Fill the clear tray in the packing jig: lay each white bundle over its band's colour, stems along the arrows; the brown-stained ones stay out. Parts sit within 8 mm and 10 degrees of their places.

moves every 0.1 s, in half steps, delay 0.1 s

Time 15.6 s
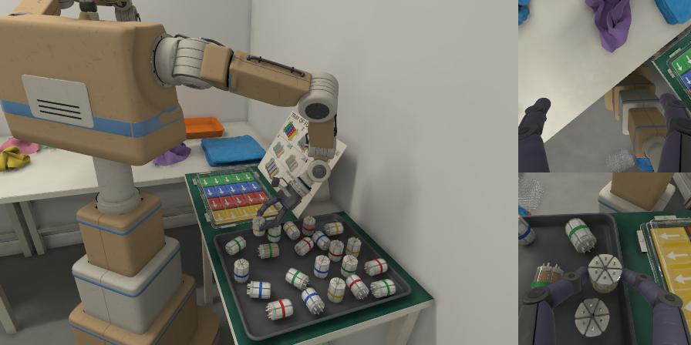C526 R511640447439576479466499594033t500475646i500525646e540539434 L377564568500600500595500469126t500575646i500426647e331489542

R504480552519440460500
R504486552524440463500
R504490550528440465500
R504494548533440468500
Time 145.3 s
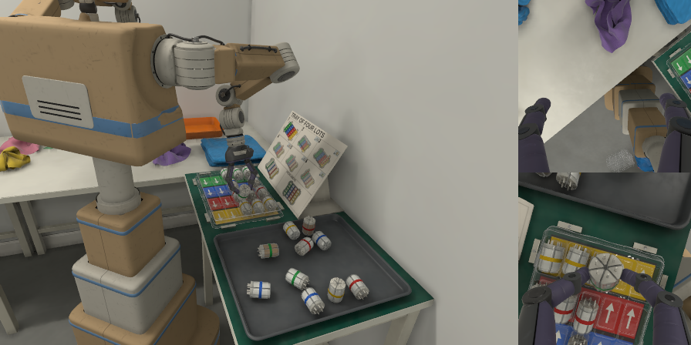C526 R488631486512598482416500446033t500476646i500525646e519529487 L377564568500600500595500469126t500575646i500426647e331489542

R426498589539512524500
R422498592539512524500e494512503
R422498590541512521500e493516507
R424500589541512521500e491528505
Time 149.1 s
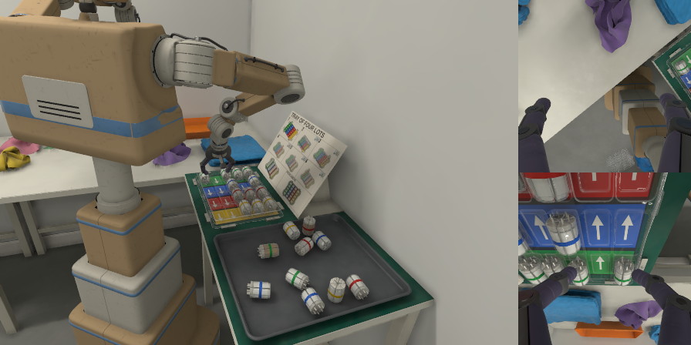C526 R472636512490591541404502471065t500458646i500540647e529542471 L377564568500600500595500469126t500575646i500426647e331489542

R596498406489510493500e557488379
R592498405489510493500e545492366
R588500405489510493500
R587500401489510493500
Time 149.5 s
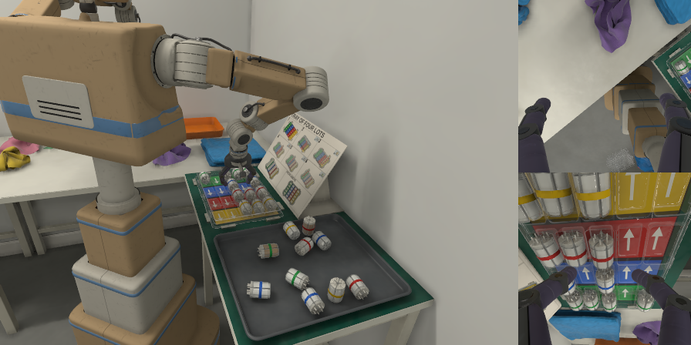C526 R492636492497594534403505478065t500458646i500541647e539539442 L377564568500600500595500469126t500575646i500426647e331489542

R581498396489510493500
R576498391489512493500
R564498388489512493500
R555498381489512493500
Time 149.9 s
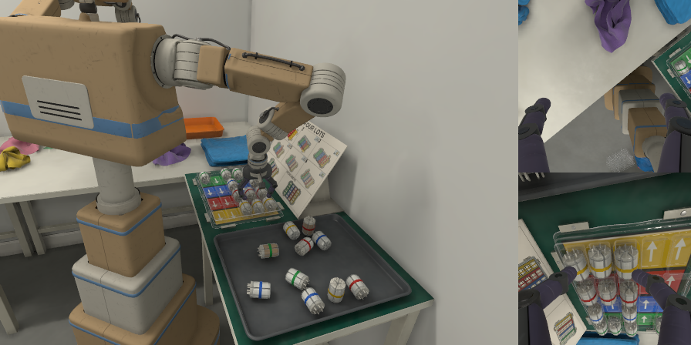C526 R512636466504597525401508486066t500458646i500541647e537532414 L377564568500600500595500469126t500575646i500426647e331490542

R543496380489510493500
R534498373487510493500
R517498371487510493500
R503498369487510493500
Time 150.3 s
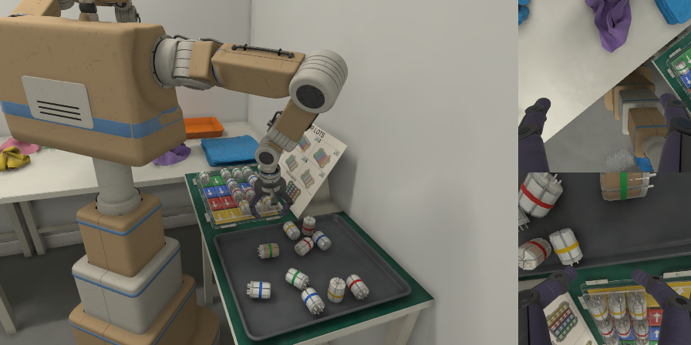C526 R519636442510598517401511492066t500458646i500541647e529522395 L377564568500600500595500469126t500575646i500426647e331490542

R489496370489510495500e451462439
R479496374489510495500e447470442
R479498404491508495500e466478464
R485498437e528484537
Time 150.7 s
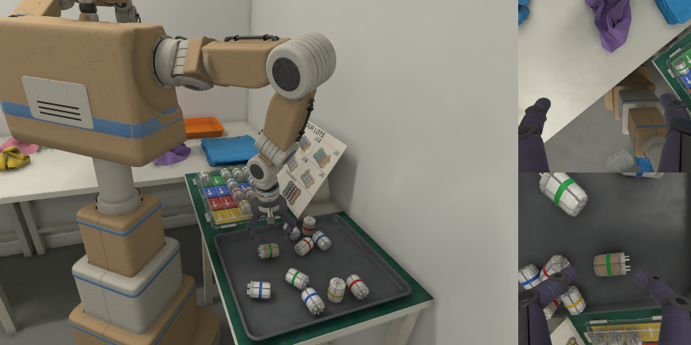C526 R516636413515599508401515499066t500458646i500541647e519516384 L377564567500600500595500469126t500575646i500426647e331490542

R486498451496502498500e573500592
R484500451494504499500e569522593
R484498451e546536567
R483498440496504496500e532552553
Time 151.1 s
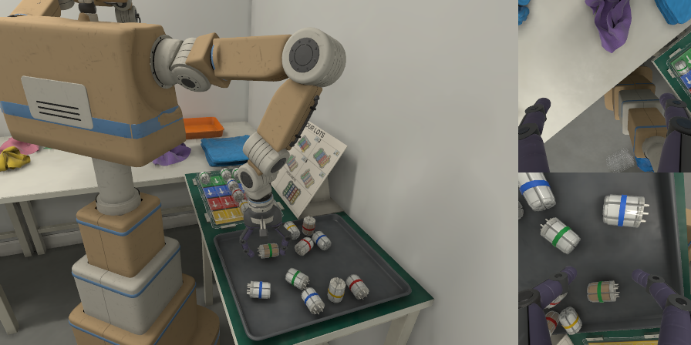C526 R514636404515599504401515500066t500458646i500541647e532518401 L378565568500600500595500469126t500575646i500426647e331490542

R479498426496506496500e525576545
R483498436496506496500
R487498459
R494498481
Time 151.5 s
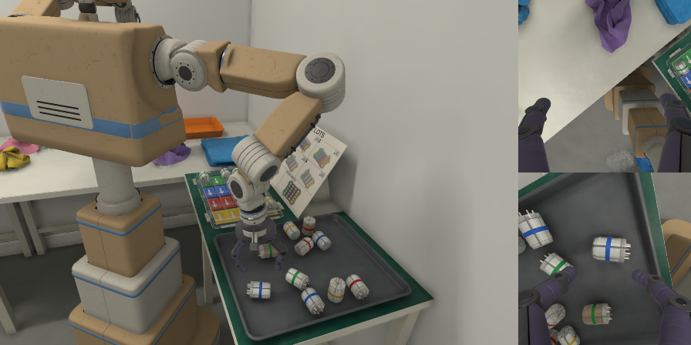C526 R511636390516599500401516503066t500458646i500541647e535531407 L377564568500600500595500469126t500575646i500426647e331490542

hold
hold
hold
hold
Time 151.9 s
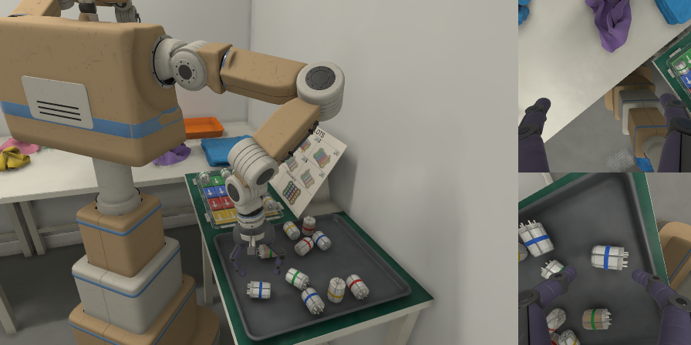C526 R510636389516599500401516503066t500458646i500541647e535532407 L377564568500600500595500469126t500575646i500426647e331490542

hold
R496498500
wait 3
R498508498
R498520498498502498500
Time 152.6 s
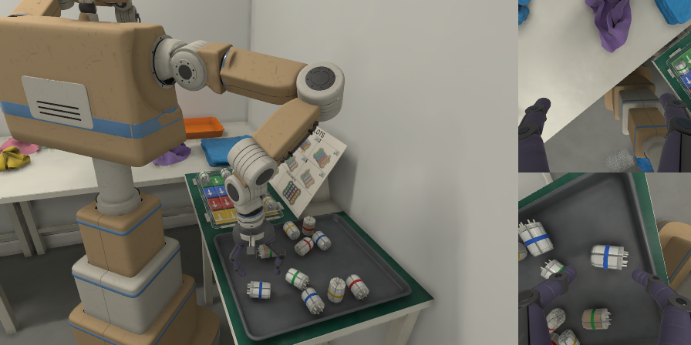C526 R510636389516599500401516503066t500458646i500541647e535533407 L377564568500600500595500469126t500575646i500426647e331490542

R500532498
R500540498e496532502
R500538498e496524498
R498530498500500500500
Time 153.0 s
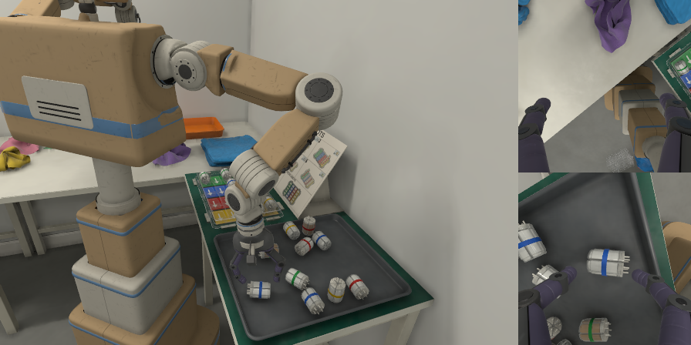C526 R511644389517599499402517504066t500458646i500541647e534540408 L377564568500600500595500469126t500575646i500426647e331490542

R498518498
R498510500
R498502500
hold
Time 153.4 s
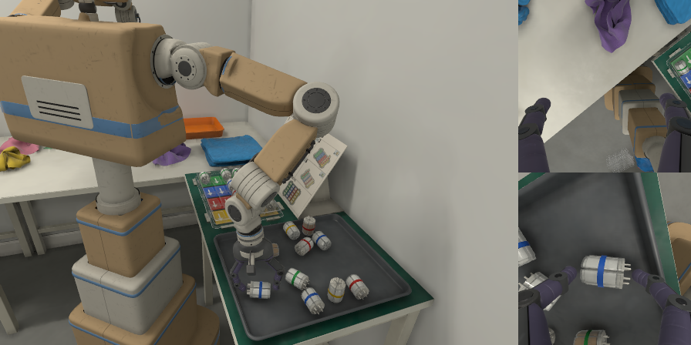C526 R511649389517599499401517503066t500458646i500541647e534542408 L377564568500600500595500469126t500575646i500426647e331490542

hold
Rt500505500i500495500
hold
Rt500505500i500495500
Rt500505500i500495500
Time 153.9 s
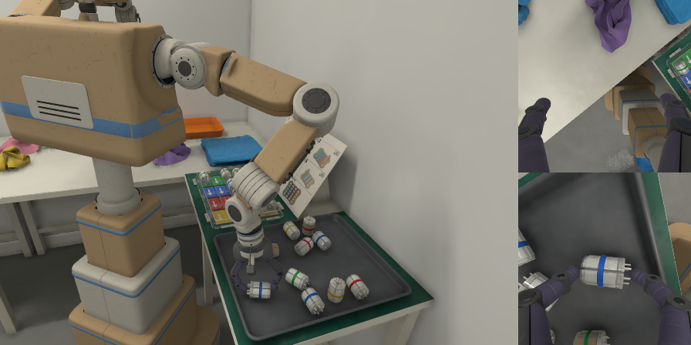C526 R511648389517599499401517504057t500463646i500536647e534542408 L377564568500600500595500469126t500575646i500426647e331490542

Rt500505500i500495500
Rt500505500i500495500
Rt500506500i500495500
Rt500503499i500496499
Rt500506498i500490498
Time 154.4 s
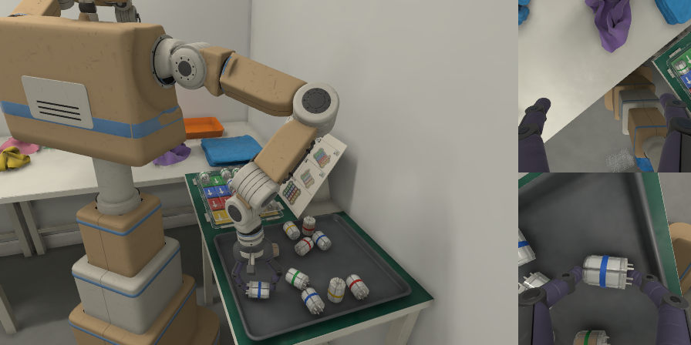C526 R511648389517599499401517504048t500468646i500533647e534542408 L377564568500600500595500469126t500575646i500426647e331490542

Rt500509497i500484496
R498488498t500510498
R498472498t500511498i500485497
R494452515500492500500
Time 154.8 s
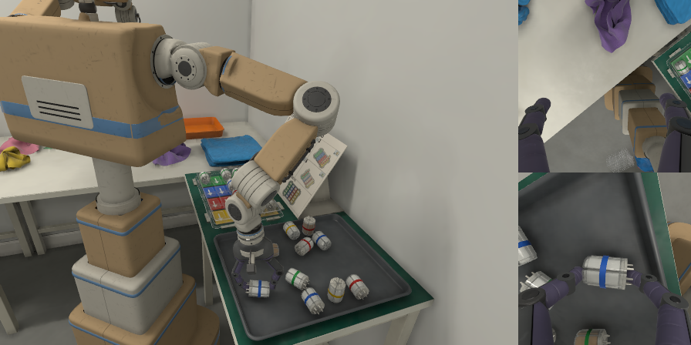C526 R511646389517599499402517504046t500469646i500531646e534540408 L377564568500600500595500469126t500575646i500426647e331490542

R489436546500480502500i500485497
R487440578500468502500
R482462603500458504500e505440511
R479480617501450506500
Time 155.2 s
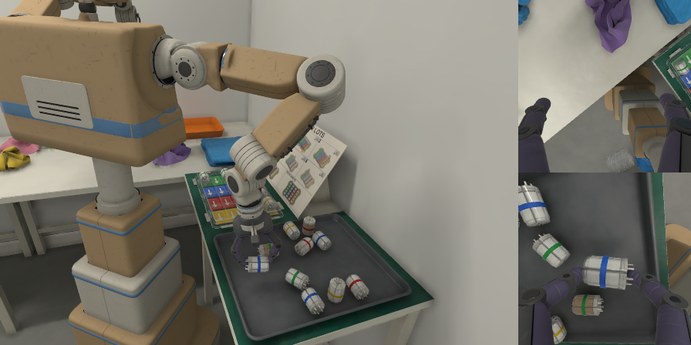C526 R508635408514599502404515477046t500469646i500532646e536526408 L377564568500600500595500469126t500575646i500426647e331489542

R479492619501450506500
R481496615500452504500
R482496603498456504500
R481496597498460504500
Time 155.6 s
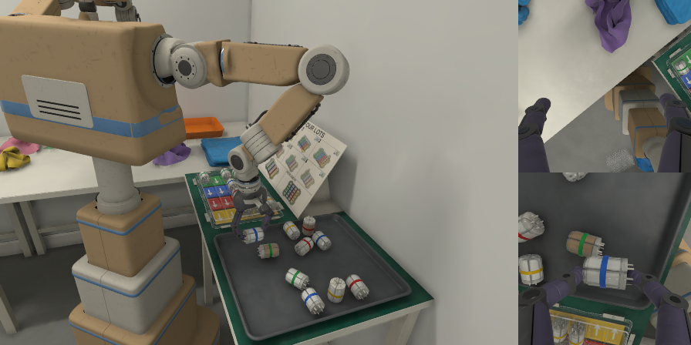C526 R504634430510599506416512448046t500469646i500532646e537523411 L377564568500600500595500469126t500575646i500426647e331489542

R484498588498462504500
R486498588496462502500
R488498588496462502500
R488498604496456500500
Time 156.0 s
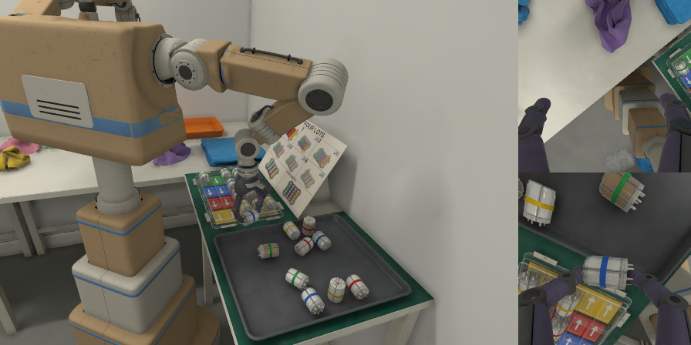C526 R501634454505600508438509422046t500469646i500532646e538536417 L377564568500600500595500469126t500575646i500426647e331489542

R485500612494452501500e494602605
R483498617494452501500e490568624
R480498623494450501500e487534634
R477498619494450501500e483506631
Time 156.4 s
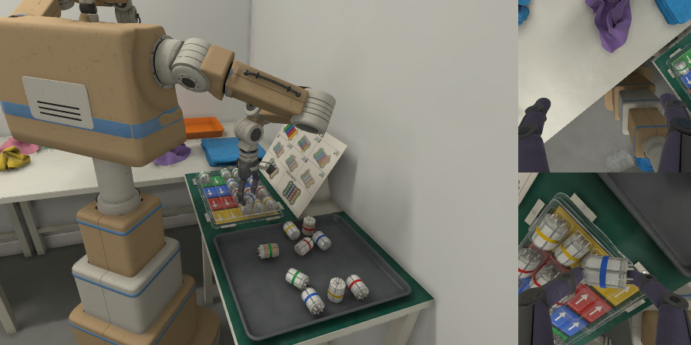C526 R498634476502600506465506406046t500469646i500532646e536551441 L377564568500600500595500469126t500575646i500426647e331490542

R478498621494448501500e477486630
R477496619496450500500e468472624
R480496621498450498500e460460621
R481496617498452498500e450462610
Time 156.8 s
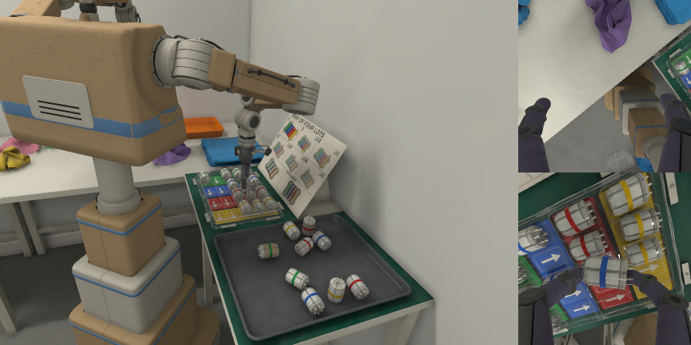C526 R494635503500600502504502400046t500469646i500532646e530545468 L377564568500600500595500469126t500575646i500426647e331489542

R482498609498454498500
R485500594498460500500
R488506568500470500500
R493510541502482498500
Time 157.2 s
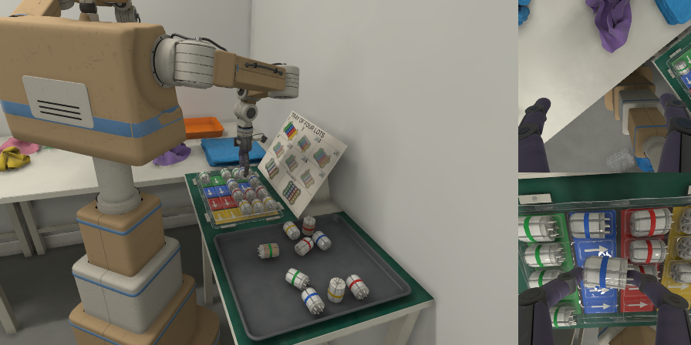C526 R491636525500600500534500406046t500469646i500532646e519543484 L377564568500600500595500469126t500575646i500426647e331489542

R496510519502492498500
hold
hold
hold
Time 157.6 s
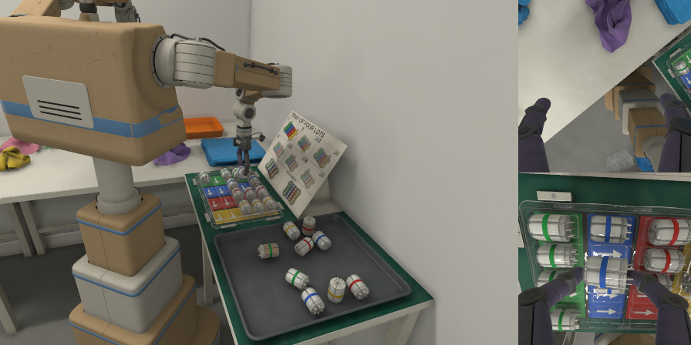C526 R491637526500600500536500407046t500469646i500532646e517543487 L377564568500600500595500469126t500575646i500426647e331489542

hold
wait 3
R500498496
hold
hold
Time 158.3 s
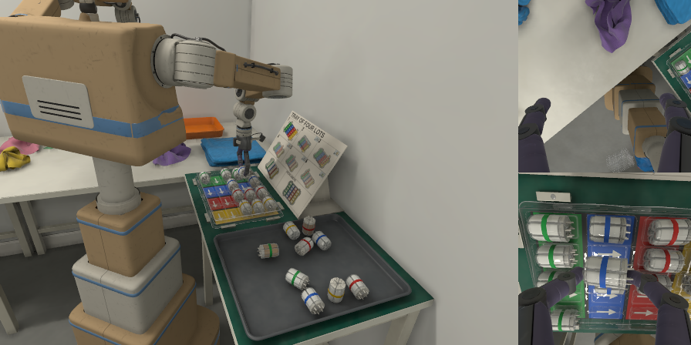C526 R491637526500600500536500407046t500469646i500532646e517543486 L377564568500600500595500469126t500575646i500426647e331489542

hold
R500506498
R500516498
R500526498
R498532498
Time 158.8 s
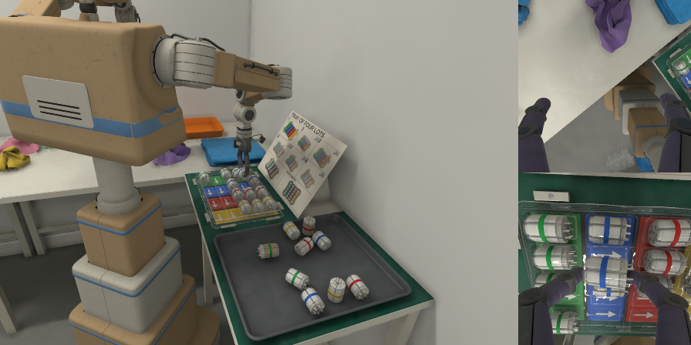C526 R491640526500600500536500407046t500469646i500532646e516545486 L377564568500600500595500469126t500575646i500426647e331489542

R498532498
R498524498
R500514496
R500506496
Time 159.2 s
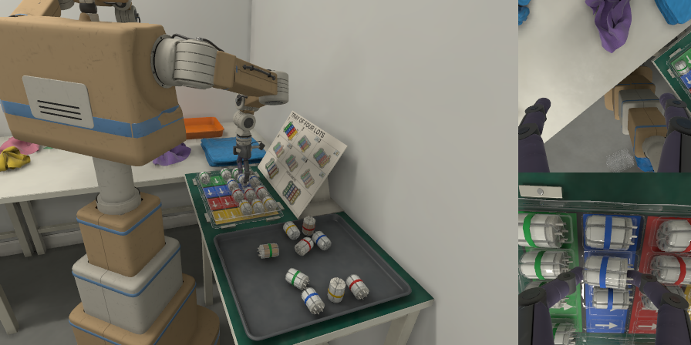C526 R491647526500600500536500407046t500469646i500532646e514549487 L377564568500600500595500469126t500575646i500426647e331489542

R500502496
hold
hold
hold
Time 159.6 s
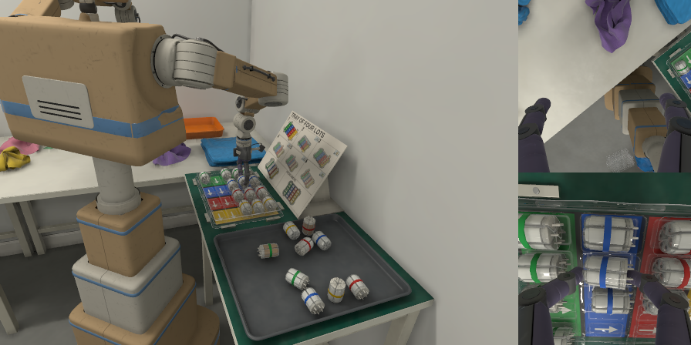C526 R491648526500600500536500407046t500469646i500532646e514549487 L377564568500600500595500469126t500575646i500426647e331489542

R500496496t500505499i500492499
R501496492t500501500i500499500
R503496490t500498500i500502500
R503496490t500496500i500504500
R501496492t500490500i500509500
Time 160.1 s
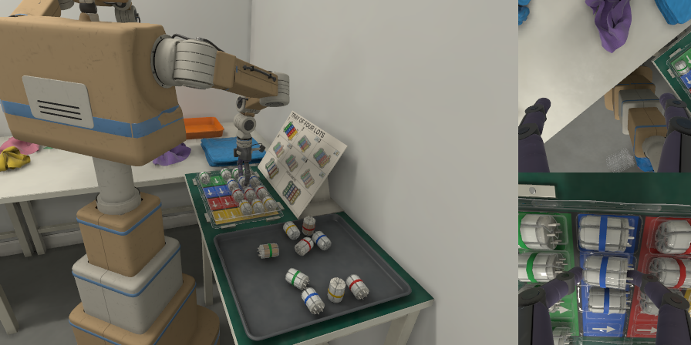C526 R492647525500600500536500407051t500466646i500534646e515549486 L377564568500600500595500469126t500575646i500426647e331489542

R499490494
R499476494t500495500i500505500
R503462490
R516450462501508494500
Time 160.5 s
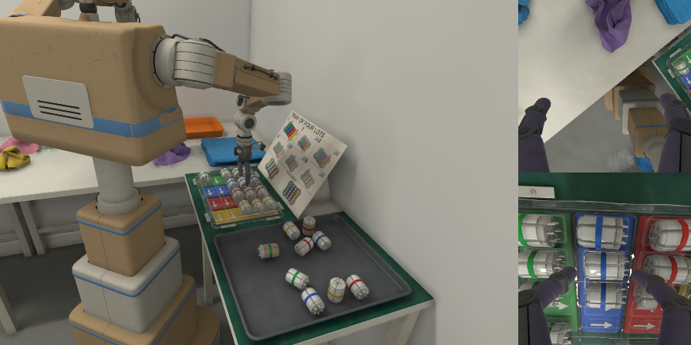C526 R492643524500600500536500407066t500458646i500541647e518547484 L377564568500600500595500469126t500575646i500426647e331489542

R532446430505516487500e550464458
R545458402506520483500e551464450
R550480390504522481500e541468453
R551492383502526480500e533478456
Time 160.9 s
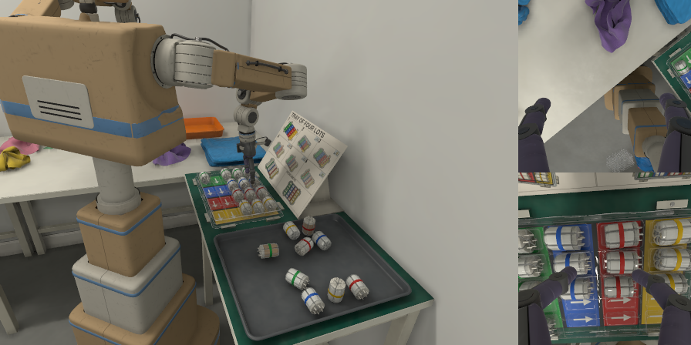C526 R503635502514599504520501402066t500458646i500541647e528539473 L377564568500600500595500469126t500575646i500426647e331489542

R551496383502526480500e525484459
R551498385502524480500e520490461
R551498387499524478500e518500466
R551498385497524478500e514510464
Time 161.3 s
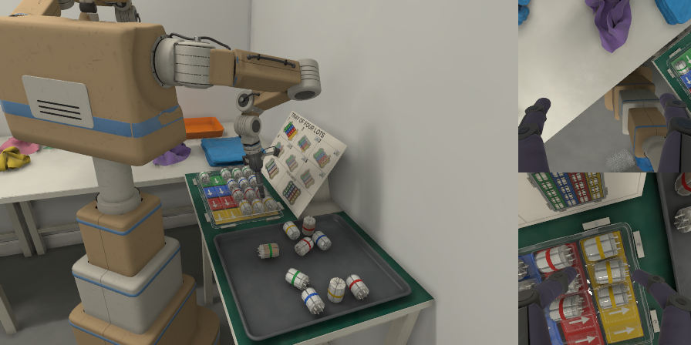C526 R515635477530595501502501400066t500458646i500541647e534537464 L377564568500600500595500469126t500575646i500426647e331489542

R551498385497524478500e510514465
R551500387497524478500e507508475
R550500390497524478500e504508481
R551498387495526476500
